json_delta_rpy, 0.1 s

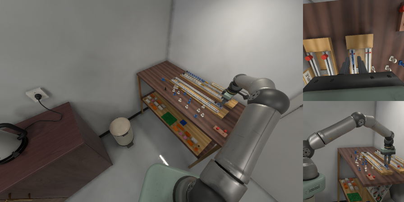R 676 -220 900, 0 0 -100, -81 59 0, 22. Base. Camera 8 171 1545, 63 18 -75, 27 -96 0

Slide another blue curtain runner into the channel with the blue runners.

{"arm": {"position": {"x": -10.6, "y": 15.0, "z": 4.7}, "rotation": {"roll": 0.0, "pitch": 0.0, "yaw": 0.7}}}
